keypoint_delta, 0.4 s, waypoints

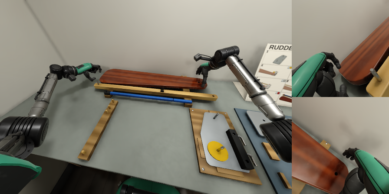R 333 365 512, 0 100 -3, 18 3 98, 96, tips 15 -24 116, 21 117 117, 4 118 118, -13 119 115, -28 115 94. L -345 368 594, 33 85 42, -52 53 -67, 28, tips 16 -16 108, 20 -74 112, 6 -43 74, -10 -40 66, -21 -39 60. Base. Head 10 38. Camera 433, -2 71 71, 100 2 0

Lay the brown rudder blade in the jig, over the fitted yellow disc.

R500500500t500500499i500500500m499500500r500500500l500500500 L500500500496504495504496505t501500500i501485503m500500501r500500500l500500501 B500500500
